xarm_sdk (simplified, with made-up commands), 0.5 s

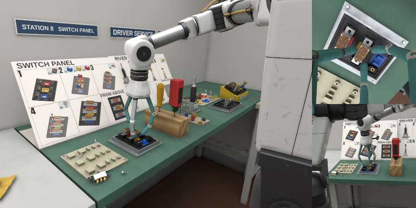R 471 -213 44, 6 -3 -100, -99 12 -7, 32, tips 0 -22 199, 19 11 199, -19 11 199. Camera 32 340 377, 52 -80 -30, -83 -55 4
arm.set_servo_cartesian([471.1, -212.7, 43.9, -176.1, -1.5, -97.2])
arm.set_gripper_position(154)
arm.move_thumb(0.0, -22.1, 199.5)
arm.move_index(19.2, 11.2, 199.3)
arm.move_middle(-19.2, 11.4, 199.4)

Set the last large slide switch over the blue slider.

arm.set_servo_cartesian([460.5, -158.5, 79.4, -168.5, -2.4, -100.7])
arm.set_gripper_position(239)
arm.move_thumb(0.0, -31.1, 199.5)
arm.move_index(26.5, 15.3, 199.3)
arm.move_middle(-26.6, 15.5, 199.4)
